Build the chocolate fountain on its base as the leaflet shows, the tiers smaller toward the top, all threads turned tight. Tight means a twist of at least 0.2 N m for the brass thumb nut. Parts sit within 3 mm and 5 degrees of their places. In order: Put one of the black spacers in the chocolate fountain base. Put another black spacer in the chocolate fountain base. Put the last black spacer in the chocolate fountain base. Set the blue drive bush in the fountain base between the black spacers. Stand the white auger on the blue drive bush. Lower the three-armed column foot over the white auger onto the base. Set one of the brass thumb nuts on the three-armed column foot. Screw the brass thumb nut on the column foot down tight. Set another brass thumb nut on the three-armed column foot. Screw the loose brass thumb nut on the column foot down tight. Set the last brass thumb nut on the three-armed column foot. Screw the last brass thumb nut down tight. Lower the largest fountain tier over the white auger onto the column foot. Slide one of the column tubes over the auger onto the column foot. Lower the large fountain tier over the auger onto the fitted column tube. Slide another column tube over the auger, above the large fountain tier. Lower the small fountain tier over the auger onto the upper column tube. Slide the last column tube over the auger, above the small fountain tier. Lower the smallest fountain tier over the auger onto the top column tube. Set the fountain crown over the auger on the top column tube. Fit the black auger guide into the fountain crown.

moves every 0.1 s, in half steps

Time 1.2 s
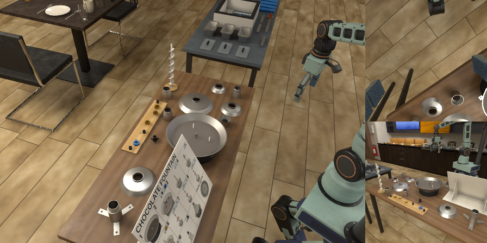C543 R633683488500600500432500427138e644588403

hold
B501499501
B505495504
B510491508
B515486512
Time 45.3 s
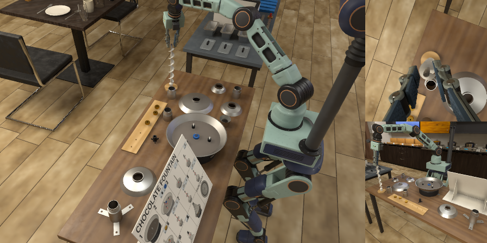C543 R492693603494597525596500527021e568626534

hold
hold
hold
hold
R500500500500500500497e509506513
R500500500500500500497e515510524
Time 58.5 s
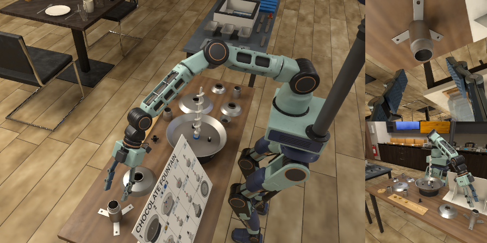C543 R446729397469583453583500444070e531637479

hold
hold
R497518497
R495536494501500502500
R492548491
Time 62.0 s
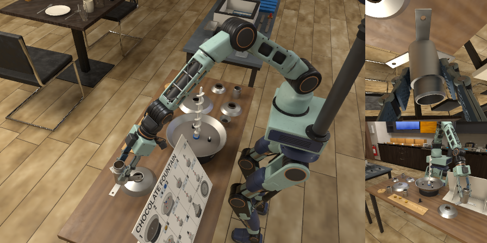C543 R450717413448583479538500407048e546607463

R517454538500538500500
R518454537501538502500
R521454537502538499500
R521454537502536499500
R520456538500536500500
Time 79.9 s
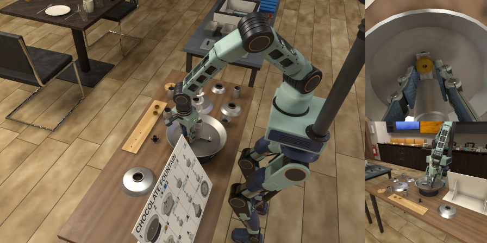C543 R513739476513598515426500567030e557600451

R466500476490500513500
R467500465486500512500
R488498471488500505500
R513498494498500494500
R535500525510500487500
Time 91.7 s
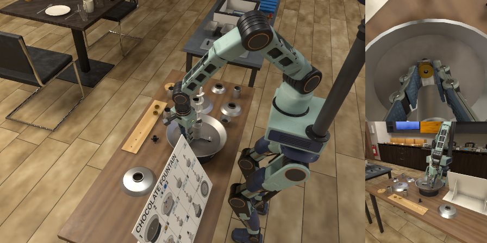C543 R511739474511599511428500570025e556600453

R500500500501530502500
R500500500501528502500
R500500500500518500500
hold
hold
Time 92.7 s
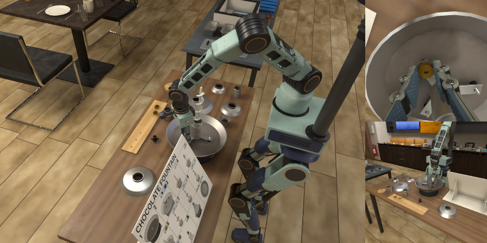C543 R511739474515599506463500593025e555602452

R500500500500530500500
R500500500500520500500
hold
hold
R500500500500514500500
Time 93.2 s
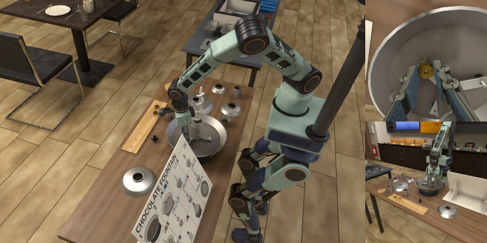C543 R511739474515599504477500597025e554602452

R500500500500530500500
R500500500500534500500
R500500500503532500500
R500500500503520500500
R500500500500508500500
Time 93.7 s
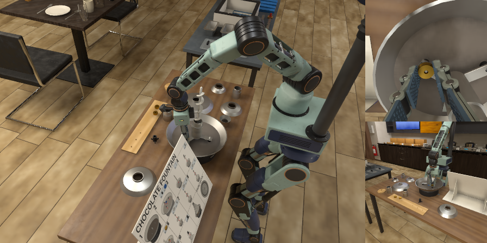C543 R511739474516599501502499600025e554603451

hold
hold
R500500500500498500516
hold
hold
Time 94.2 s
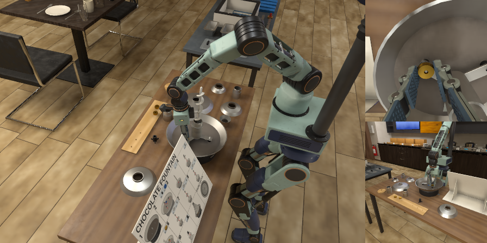C543 R511739474516599500503499600032e554603451

R500500500500500500500
hold
hold
R498490501
R496472501
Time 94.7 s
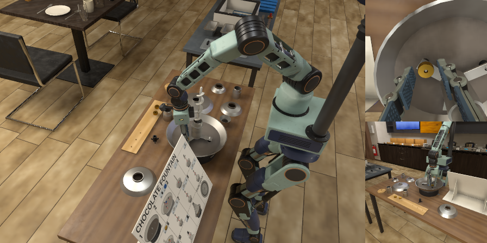C543 R511737474516599500503499600041e554603451

R486460515500498500500
R474454538500492500500
R463458561500484500500
R455464580500474500500
R453474590500464500500
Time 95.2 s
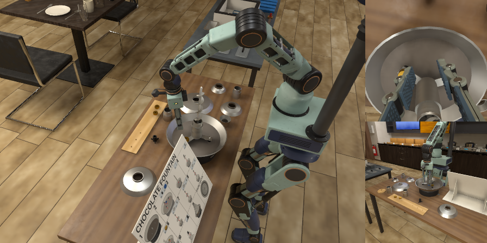C543 R502726489515599503487499599041e554600458

R453482593500462500500
R453488590500462500500
R453492590500462500500
R453498593500462500500
R453502593500462503500
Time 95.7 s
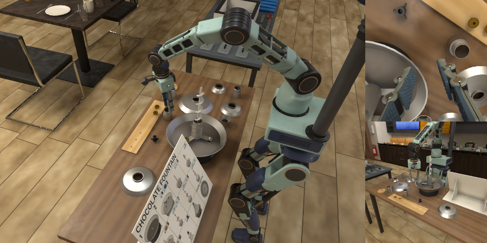C543 R490724512515599507455500589041e546606473

R456508593500462503500
R456514590500462503500
R455522591501462502500
R456532590500462500500
R461544583500462500500
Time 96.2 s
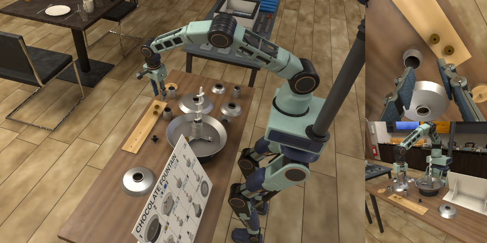C543 R478730540511599511424501565041e538619490

R464558575500462503500
R471566562500468503500
R481570542500478503500
R488562523501486502500
R496546511
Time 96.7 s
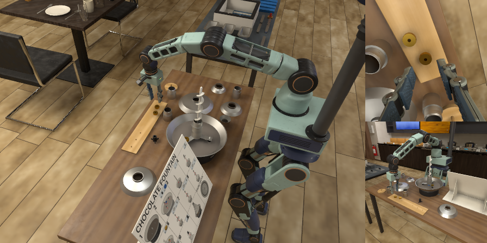C543 R472747553508599513411501546041e534637503

R498528504501498502500
hold
R500502500500500503500
hold
hold
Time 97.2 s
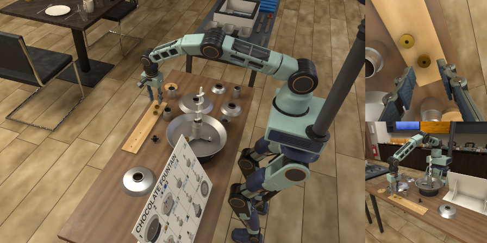C543 R472749553507599513411500545041e534638503

R502516499
R506532500
R504538502
R504536502
R501530502
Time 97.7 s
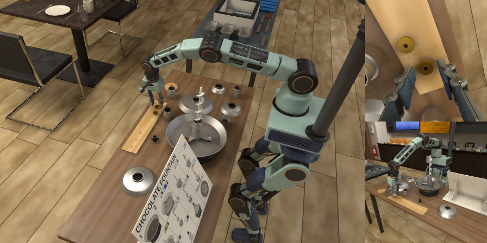C543 R473757553507599513411500546041e533643504

R501524502
R500512500
hold
hold
hold
R500500500500502500481
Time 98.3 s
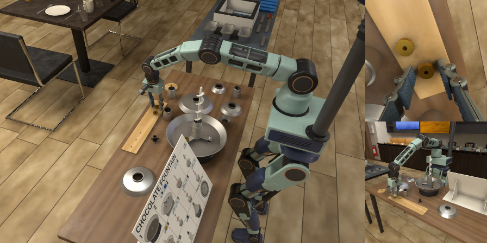C543 R473760553507599513411500546041e533645504

hold
hold
hold
R500496500
R500478500
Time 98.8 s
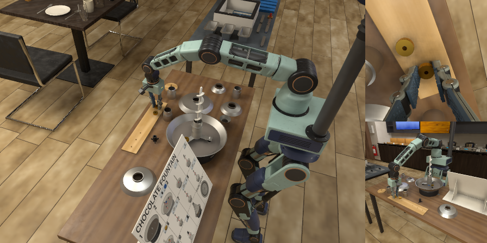C543 R473759553507599513411500546025e533645504

R506458500500498500496
R525438502500492500500
R549424502500486500500
R568426500500478500500
R578438496500468497500
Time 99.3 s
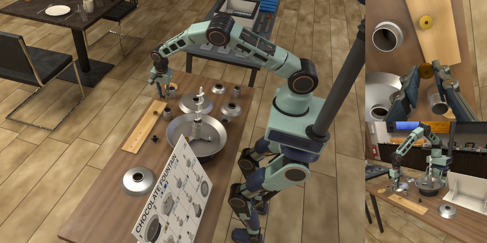C543 R485742553504599514406499533025e538623501

R582446491500462497500
R581452486500462497500
R579456482500462497500
R577458479500464497500
R576460472499464498500
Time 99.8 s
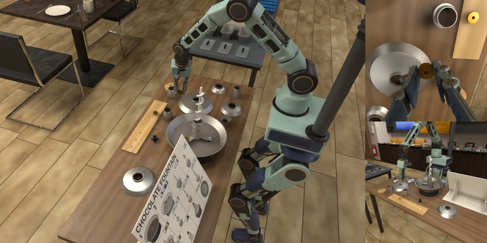C543 R507729548499599516400499497025e554598499

R577462463499462498500
R574464458500462497500
R570466453500462497500
R565470447497462497500
R561474440497462497500
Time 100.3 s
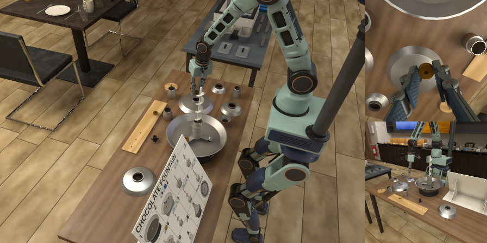C543 R526719535493599514408499461025e573582496

R557476431499462498500
R550478426500464500500
R543482421499462498500
R536488416499462498500
R529494414499462498500
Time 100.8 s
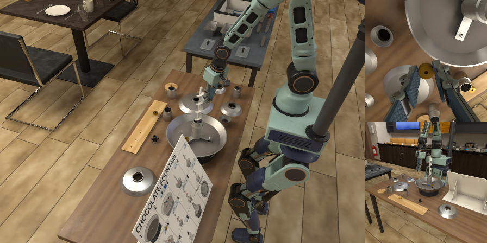C543 R537715516489599512425500434025e590573488

R522500412499462498500
R515506413499464498500
R508514411499464498500
R503526408499464498500
R498538412500466500500
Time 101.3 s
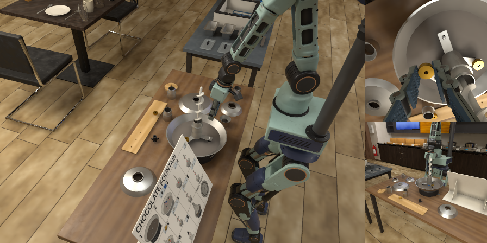C543 R540719489487599507456501410025e592572482

R494548429498474501500
R494552447497484500500
R495546470497492500500
R498534488
R499518498
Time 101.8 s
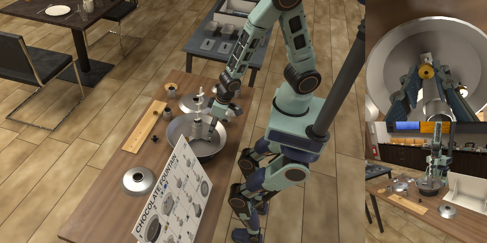C543 R539731479486599505466500406025e578578475

hold
hold
hold
R502510499
R502520499
R500520497
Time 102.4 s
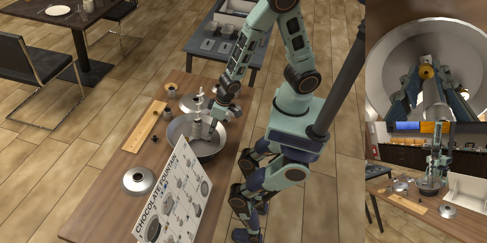C543 R539733479486599505466500406025e575580474

R502516499
R500512500
R500512500
R500512500
R500512500
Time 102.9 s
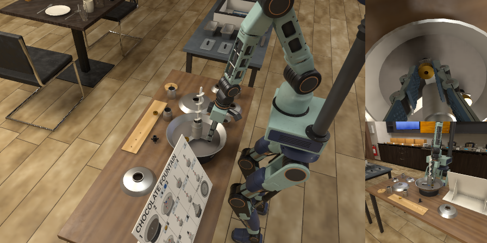C543 R539737478486599505466500406025e571582472

hold
hold
hold
R500502500500500500510
R500502500500500500505
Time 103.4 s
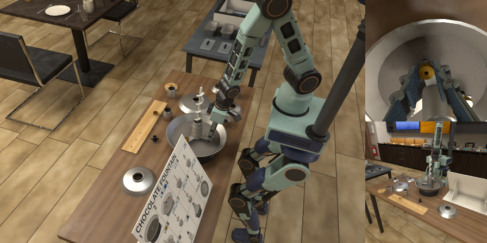C543 R539738478486599505466500406029e570583471

R500500500
hold
R507500499500500497500
R519504494498500491500
R520504496498500491500
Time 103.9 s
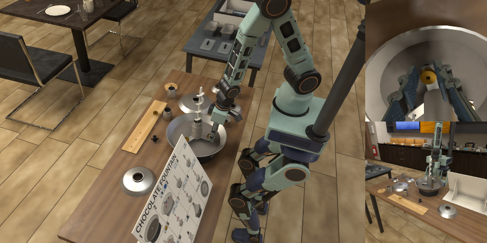C543 R542738478489599504466500406030e570583472

R513502502500500494500
R492500509505500503500
R464502520507500515500
R455500515504500517500
R470500499498500513500
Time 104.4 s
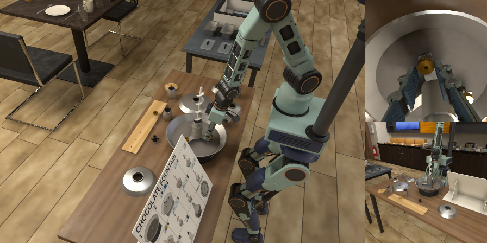C543 R536738480482598507467500406030e569584468

R500500484493500501500
R536500477493500485500
R545500485496500483500
R531498502502500487500
R499500517507500499500
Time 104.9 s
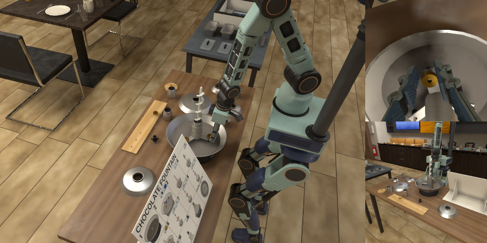C543 R543738478490599505467501406031e569583473

R463502521507500515500
R455500515504502517500
R470500499499500511500
R500500484493500501500
R536500477491500487500
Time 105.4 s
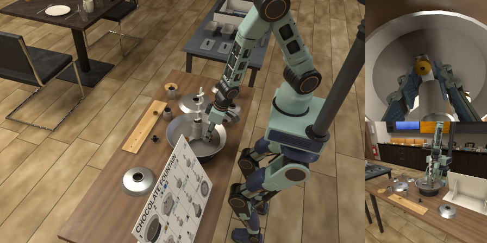C543 R536739479482598505466498406031e569584470

R545498485496500483500
R530498501502500487500
R500500516507500499500
R464502523507500515500
R455502515506500519500
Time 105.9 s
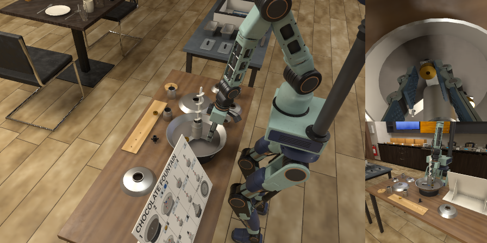C543 R538739479484598507467501406031e569584469

R469500500499500511500
R500500484493500501500
R536498477491500487500
R547498484496500483500
R528500502502500487500
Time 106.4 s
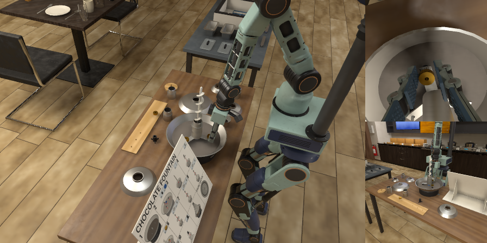C543 R542738477489599503467500406030e569583473

R499500517507500499500
R464502523509500513500
R455500515506502519500
R470500499498500513500
R500500484493500501500
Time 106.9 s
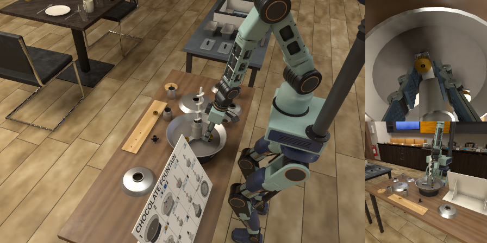C543 R536739479481598506467499406030e569584468

R534500479491500487500
R545500485496498483500
R531498502502500487500
R502500514507502499500
R466502521509500513500
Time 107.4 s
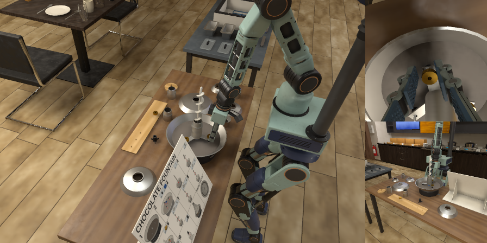C543 R541739478488599506467502406031e569583471

R455500515504500517500
R469500500498500513500
R500500484493500501500
R536500477493500485500
R545498485496500483500
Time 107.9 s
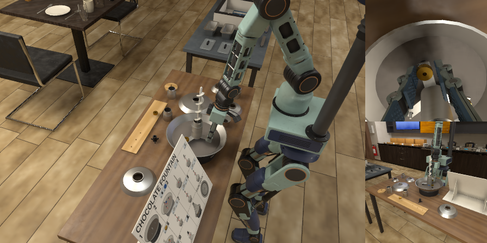C543 R540739477487599503466499406031e569584472

R528498502501500489500
R500500516507500499500
R464502523509500513500
R455502515504500517500
R469500500498500513500e497506479
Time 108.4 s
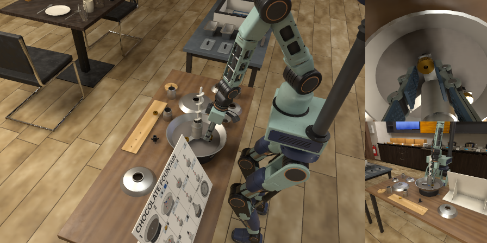C543 R537739480483598507467501406030e569584468

R500500484493500501500
R537500476493500485500
R545498485496500483500
R530498501501500489500
R500500516507500499500
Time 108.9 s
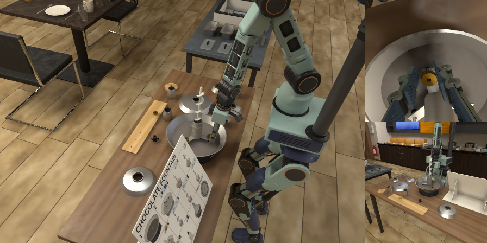C543 R542738477490599504467500406030e569583474

R464502523509500513500
R455502515504502517500
R470500499498502513500
R500500484493500501500
R536500477493498485500
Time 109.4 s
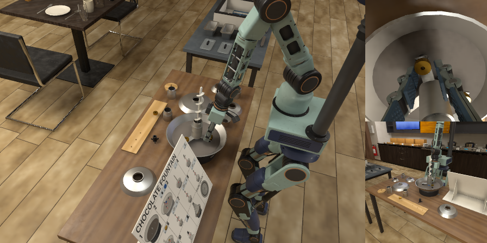C543 R538739478484599504466498406031e569584468

R541498481494498484500
R522498486
R506498492497500497500
hold
hold
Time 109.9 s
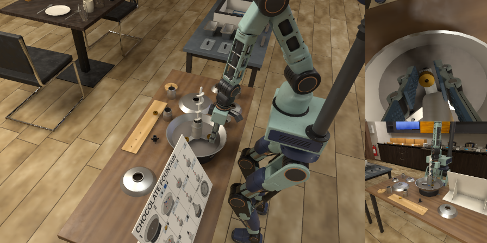C543 R542739476490599502466498406031e569583476

hold
R502500506504500499500
R501500517507500499500
R478502521508500509500
R456502519507500518500
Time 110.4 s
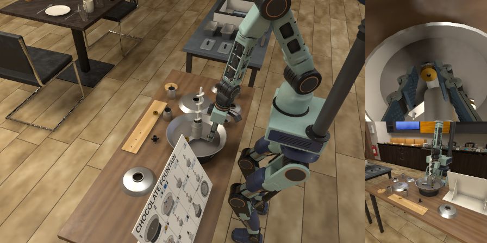C543 R540739479488599505467501406031e569584471

R461500507503500516500
R482498492497500508500
R520500480492500494500
R546500479493500482500
R537498494500500484500
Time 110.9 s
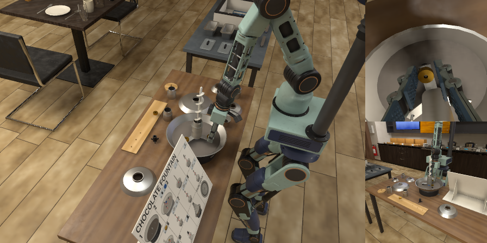C543 R541739477489599503466499406030e569584473

R516498510505500493500
R482502518508500506500
R456502519507500518500
R461500507502500514500
R482500492495500507500
